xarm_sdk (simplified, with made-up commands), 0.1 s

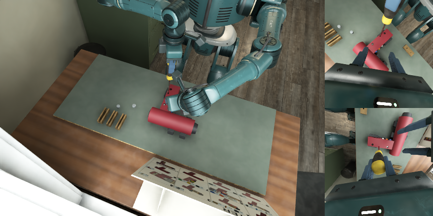R 440 -49 241, 0 0 -100, 91 41 0, 28. L 519 7 170, -49 -36 -79, -60 80 0, 60. Base. Camera 973 99 839, -51 -16 -85, -36 93 3
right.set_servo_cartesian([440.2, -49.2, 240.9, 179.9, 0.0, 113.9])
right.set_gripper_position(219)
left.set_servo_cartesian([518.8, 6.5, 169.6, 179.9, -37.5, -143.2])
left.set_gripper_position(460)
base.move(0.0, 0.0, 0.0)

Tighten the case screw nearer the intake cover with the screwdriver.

right.set_servo_cartesian([450.4, -48.6, 241.0, 179.9, 0.2, 134.4])
right.set_gripper_position(144)
left.set_servo_cartesian([518.8, 6.6, 169.7, 179.9, -37.6, -143.2])
base.move(0.0, 0.2, 0.0)
